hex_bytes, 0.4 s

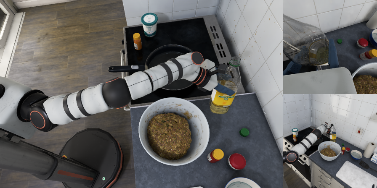R 274 664 342, 86 45 -25, -14 -27 -95, 74. Camera 860, -8 88 46, 100 9 0

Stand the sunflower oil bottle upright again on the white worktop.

72C8538EB7B97D6B1D400
